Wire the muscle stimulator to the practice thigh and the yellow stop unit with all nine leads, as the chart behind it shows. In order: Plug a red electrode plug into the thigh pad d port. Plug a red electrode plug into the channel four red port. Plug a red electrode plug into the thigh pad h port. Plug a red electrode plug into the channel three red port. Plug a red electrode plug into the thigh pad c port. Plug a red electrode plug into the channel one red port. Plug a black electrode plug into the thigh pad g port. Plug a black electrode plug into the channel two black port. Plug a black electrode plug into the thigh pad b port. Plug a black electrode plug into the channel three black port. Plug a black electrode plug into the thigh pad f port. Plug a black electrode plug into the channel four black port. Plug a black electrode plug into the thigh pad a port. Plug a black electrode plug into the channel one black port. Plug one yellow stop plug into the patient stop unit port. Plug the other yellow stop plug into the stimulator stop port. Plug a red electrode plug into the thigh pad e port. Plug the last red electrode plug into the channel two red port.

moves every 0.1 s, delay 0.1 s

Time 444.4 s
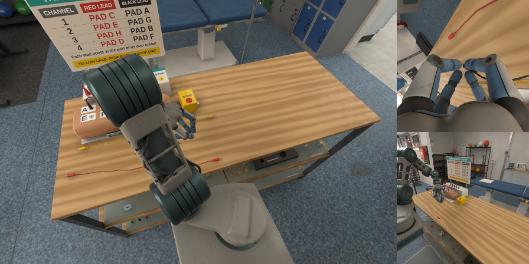C556 R492647350560580496472525593016t500483656i518500657m500518656r485500656e472553305 E482556

R479478511514501511500m500496499
R475479513514502512500e508494476
R471482515514503512500t500501500
R467483516513504513500i496500499
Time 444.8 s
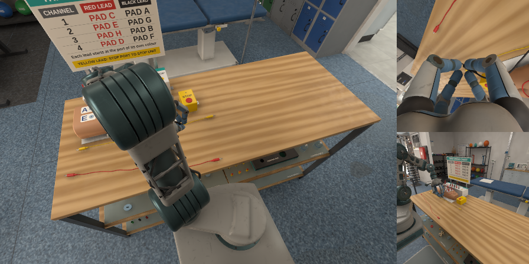C556 R482638355545588513472500596016t500483656i518500657m500518657r486500656e478549292 E482556

R464485518513504513500
R461486520512504513500r501500500
R458487521512505514500
R456488523511506515500i496500498m500496498
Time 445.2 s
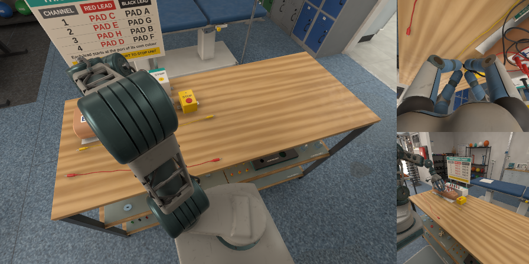C556 R467631363530591528480477595015t500484656i518500657m500518657r486500656e479548288 E482556

R455490524510506515500t500501500
R454491524509506515500
R453493524508505515500
R453493525508505515500r501500500
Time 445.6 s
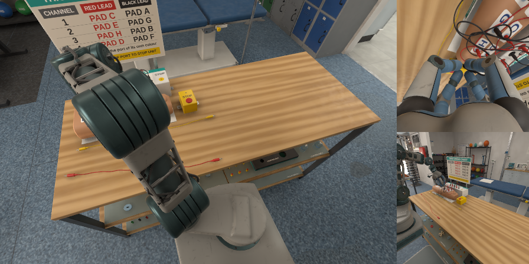C556 R447627373514591540496460592014t500485656i518500657m500518657r487500656e475550291 E482556

R453494525508506515500
R452495525507506515500m500496499
R452496524506506515500i495500499
R453497525506506515500
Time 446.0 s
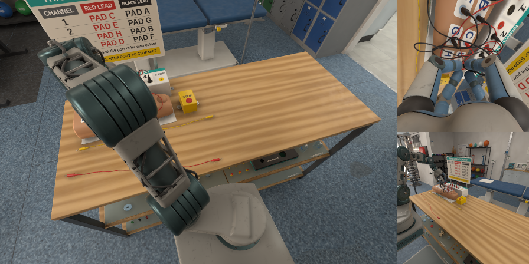C556 R426624384499587549514452586014t500485656i518500657m500518657r488500656e469553298 E482556

R453499525506506515500i495500498m500495498
R452500525505506515500t500501500
R452503526504506515500
R453507525503506514500
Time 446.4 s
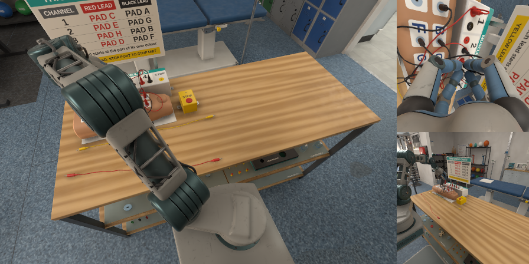C556 R402623396484581557535451580014t500486656i517500657m500518657r488500656e458561308 E482556

R460514522501507511500m500494498r501500500
R470523516499507507500i495500498
R483526510498505503500
R493523505497503500500
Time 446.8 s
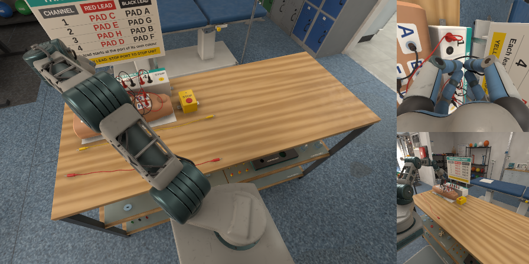C556 R387628403480578559549456576013t500486656i517500657m500518657r488500656e451570315 E482556

R499515501498502500500
R501507500499501500500
hold
hold
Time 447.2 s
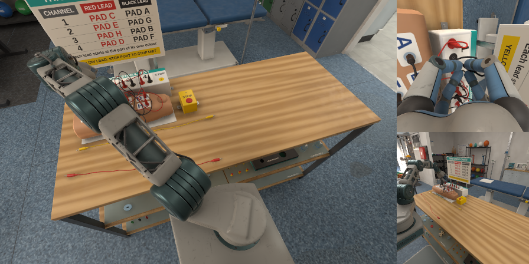C556 R386635405482580557552459575013t500486656i517500657m500517658r488500656e448575318 E482556

R500501501
R499506499
R498512498501499499500
R498515497502499499500
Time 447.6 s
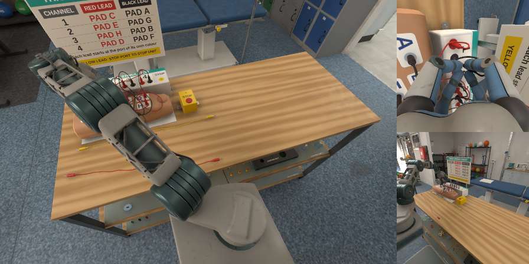C556 R385638404482580557551458575013t500486656i517500657m500517658r488500656e447576318 E482556

R498515497e497505495
R500512498
R500508500
hold
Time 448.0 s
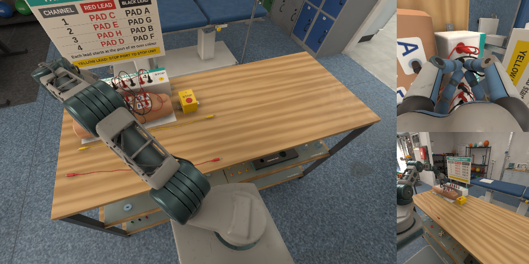C556 R385642403482579558550457575013t500486656i517500657m500517658r488500656e446577317 E482556

R501501501
hold
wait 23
Rt500501499i493500497m500493497r502500499
R501501501500500499500t500502499
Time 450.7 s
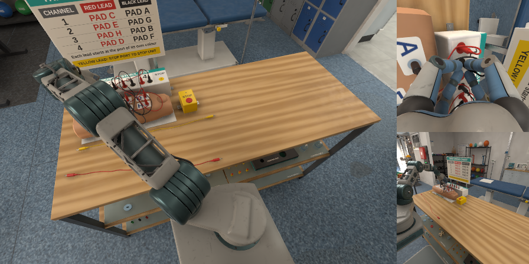C556 R385643404482579558550457575013t500486656i517500657m500517658r488500656e446577317 E482556

Rr502500499
R501502502i493500497m500493497r502500499
R501501502
R501501502
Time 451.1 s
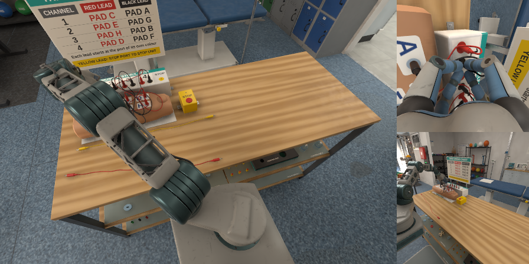C556 R385644404483580558550456575011t500487656i517500657m500517658r489500655e446577317 E482556

R500502501
R500502500
hold
hold
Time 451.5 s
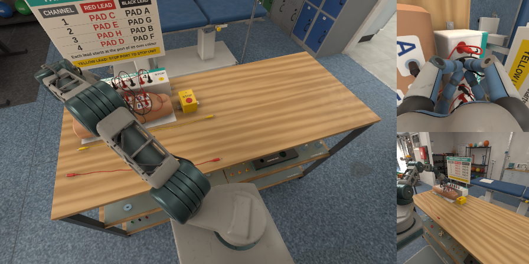C556 R385644404482579558550456575011t500487656i517500657m500517658r489500655e446578318 E482556

hold
hold
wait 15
R499501500
R497502499
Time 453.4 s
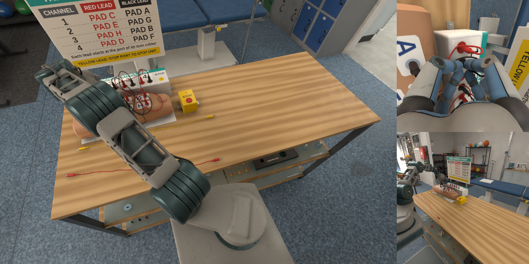C556 R385644404482580558550456575011t500487656i517500657m500517657r489500655e446578318 E482556

hold
R499502500
R502502501
R504502501
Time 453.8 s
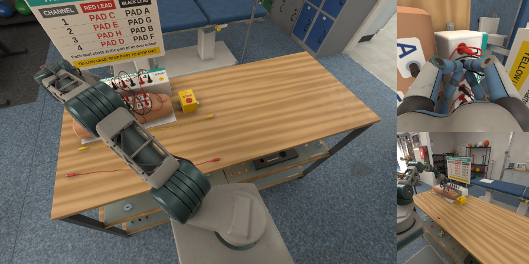C556 R385644404483579558550456575011t500487656i517500657m500517658r489500655e446578318 E482556

hold
hold
hold
R499502500
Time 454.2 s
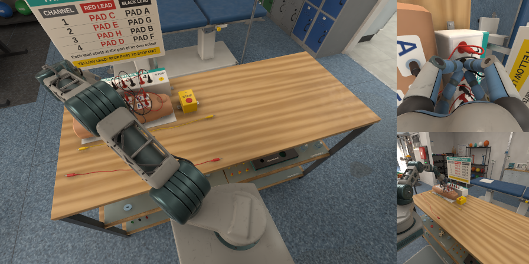C556 R385645404482579558550456575011t500487656i517500657m500517657r489500655e446578318 E482556

R497502500
R497502500
hold
R502502500
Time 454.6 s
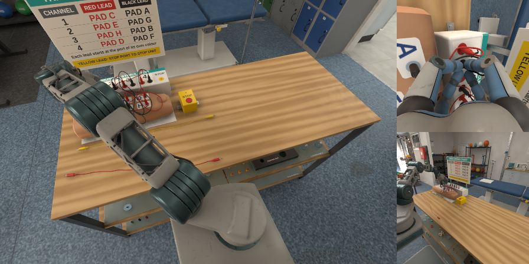C556 R385645404483579558550456575011t500487656i517500657m500517658r489500655e445578318 E482556

R504502501
hold
hold
hold
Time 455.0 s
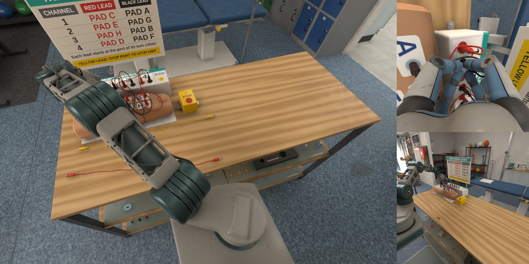C556 R385645404482579558550456575011t500487656i517500657m500517657r489500655e446578318 E482556

R499502500
hold
hold
hold
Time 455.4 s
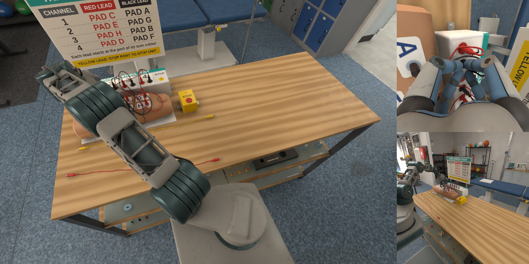C556 R385645404482579558550456575011t500487656i517500657m500517657r489500655e446578318 E482556

hold
Rt500499500i494500497m500494497r501500499
Rt500496501i499500499m500499498r495500501
Rt500491502i505500500m500505500r489500502
Rt500490501i507500500m500507500r487500502
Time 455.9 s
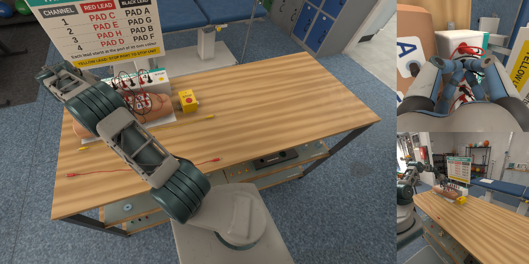C556 R385645404482579558550456575013t500486656i517500657m500518657r489500655e446578318 E482556

Rt500493501i507500500m500507500
Rt500494501m500504500
R500500500i502500500r496500501
Rt500495501
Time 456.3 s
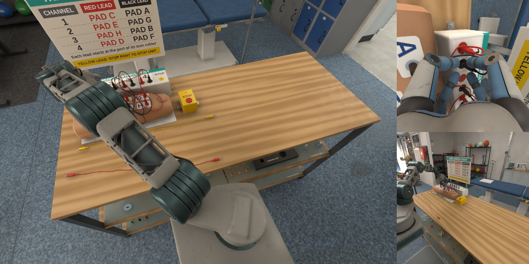C556 R385645405482579558550456575028t500478657i524500657m500525657r477500657e446578318 E482556

Rr497500501
Rt500496501r497500501
R499500501499500500500t500496502r497500501
R498499503496500499500t500498501i499500500m500499500r499500500
R498498506495500499500r501500500
R498497507494500499500t500501500
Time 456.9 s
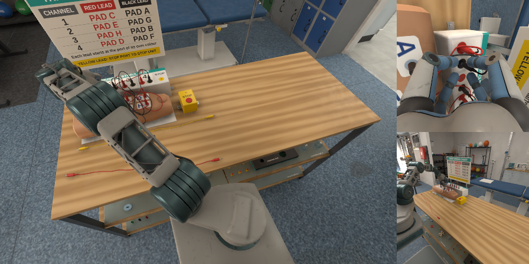C556 R385645405483581556550458576031t500475657i524500657m500525657r475500657e445579320 E482556

R498496505495500499500t500501500
Rm500499500r501500500
Rr501500500
hold
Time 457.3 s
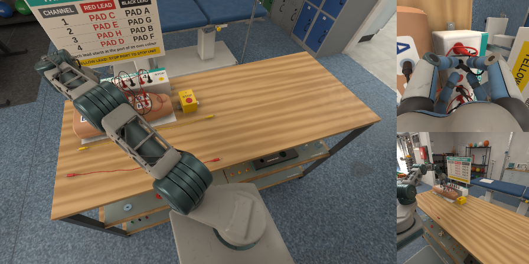C556 R384644407484585551549462578029t500475657i523500657m500524657r477500657e445583324 E482556

hold
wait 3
Rt500502499i497500499m500497499r503500499
Rt500505498i493500497m500493497r508500497
Rt500508497i489500495m500489495r512500495
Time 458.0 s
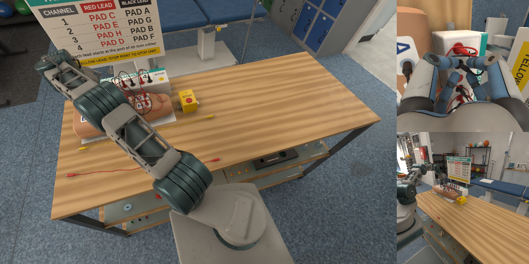C556 R384644407484585551549462578027t500476657i522500656m500522657r479500657e445583324 E482556

Ri490500495m500490495
Rt500506497i489500495m500489495r509500495
Rt500506497i487500494m500487494r509500495
Rt500506497i485500493m500485493r509500495
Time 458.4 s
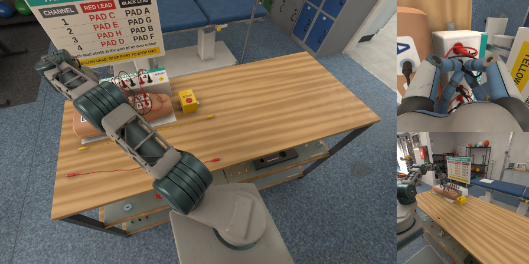C556 R384644407484585551549462578013t500485653i517500654m500516654r490500651e445583324 E482556

Rt500506497i482500491m500483491r510500495
R500501500t500507497i480500489m500480489r512500493
Rt500507497i479500489r512500493
Rt500507497i479500488r512500493
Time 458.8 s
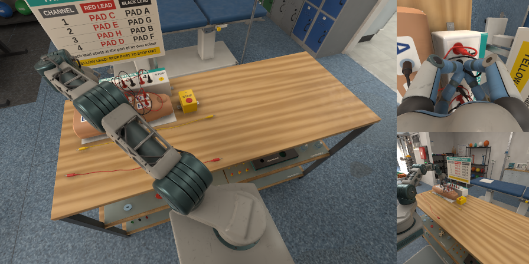C556 R384643407484585551549462578008t500488652i516500655m500515654r492500651e445583324 E482556

Ri478500488m500480489r513500493
Rt500507496m500480488
Rm500479488r513500492
hold
R501502500
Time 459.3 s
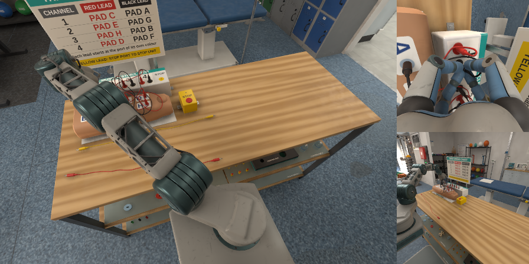C556 R384643407484584551549462578008t500488652i516500655m500515655r492500652e445583324 E482556

hold
R500503500
R500504501
R500505502
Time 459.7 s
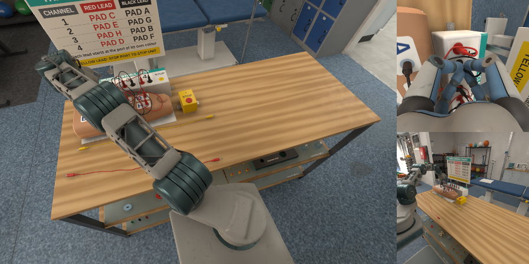C556 R384644407484584551550462578008t500488652i517500655m500515655r492500651e445583324 E482556

R501506503r513500492
R501507502
R501509501
R500510501
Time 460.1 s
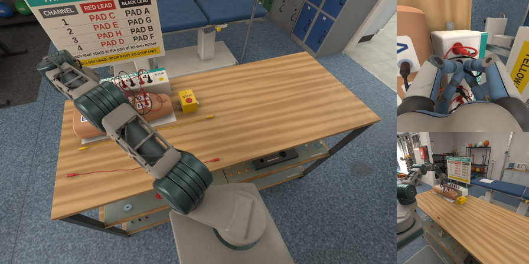C556 R384644408484584551550462578008t500488652i517500655m500515655r492500651e445584325 E482556

R500510501
R500511501
hold
R500509501i477500487
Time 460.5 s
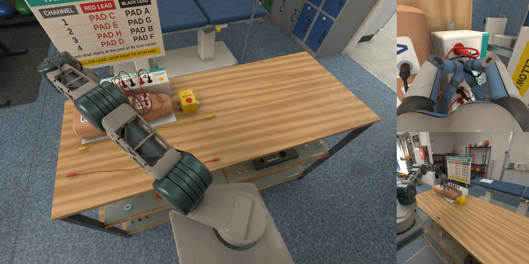C556 R384645408484584552550462578008t500488652i517500655m500515655r493500651e444584325 E482556

R500509501
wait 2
R500505501
R500501501
R500500501
R500499501
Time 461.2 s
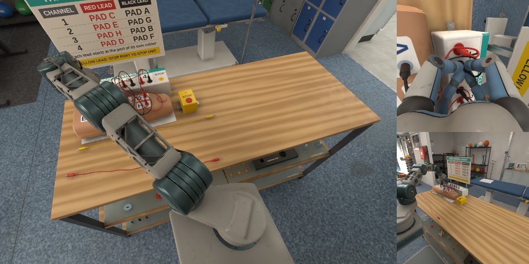C556 R384645408484584551550462578007t500488652i517500655m500515655r492500651e445584325 E482556

hold
Rt500503499i484500492m500486493r507500497
Rt500504498i482500490m500484491r509500495
Rt500506497i480500488m500481489r512500493
Rt500508496i479500487m500480488r513500492
Rt500503499i485500492m500487492r506500496
R500501501t500493502i498500498m500500498r493500502
Rt500487504i508500502m500509502r484500505
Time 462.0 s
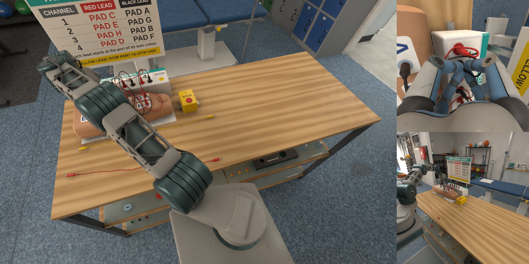C556 R384645408484585551549462578008t500488653i516500656m500515655r492500652e445584325 E482556

Rt500488504i510500502m500511503r482500506
Ri510500502m500511503
R500500499i508500502m500505501r494500502
R500500498t500497501i506500501m500501500
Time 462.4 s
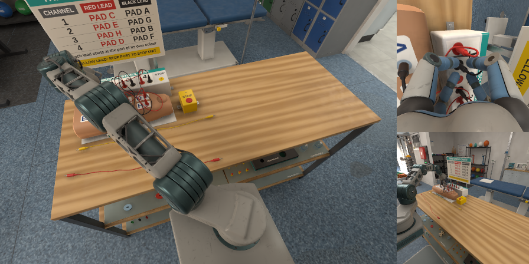C556 R384645408484585551550462578029t500477657i524500657m500525657r476500657e445584325 E482556

R500499498
R500497498m500499500
R501495498i502500501
Rt500498500
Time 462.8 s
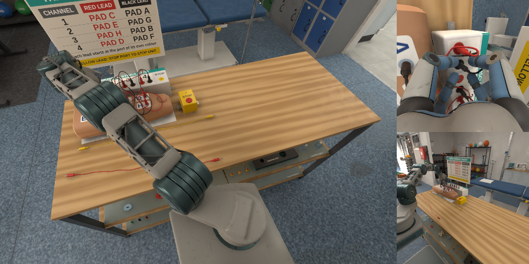C556 R385645407484585551549462578033t500475658i528500657m500526658r475500658e445583324 E482556

Rt500499500i501500501
R500500500t500501500r501500500
Ri499500500
R500497499t500499500i501500500m500501500r499500500
R501483496i501500500
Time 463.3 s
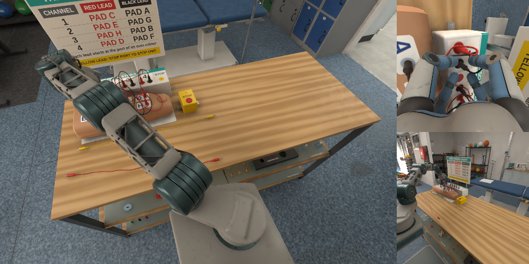C556 R385643407484585551549462578032t500474658i528500658m500526658r475500658e445583324 E482556

R504467493i500500499
R509456489500498498500m500501500
R514453488501497495500
R522459488503494491500
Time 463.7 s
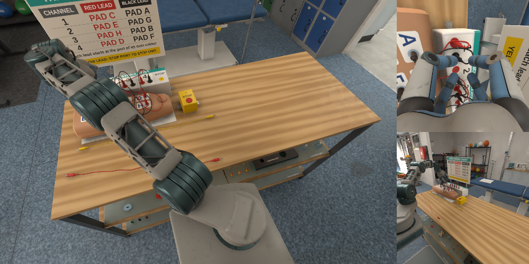C556 R386631404484585551548461579035t500473658i528500657m500527658r473500658e447577321 E482556

R530469488504491487500
R534479489504490485500
R535487491504491484500
R535494493504491484500
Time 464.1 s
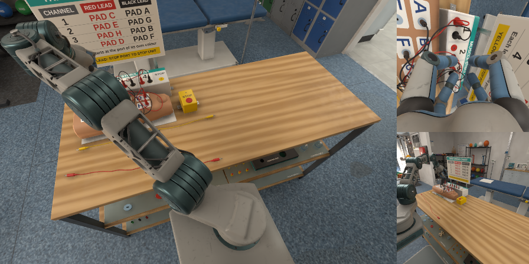C556 R397617399491584554531451581036t500473658i528500657m500527658r473500658e451568316 E482556

R534497494503490484500
R534499494502490483500
R533501495502491483500
R533503494501491484500e508491487
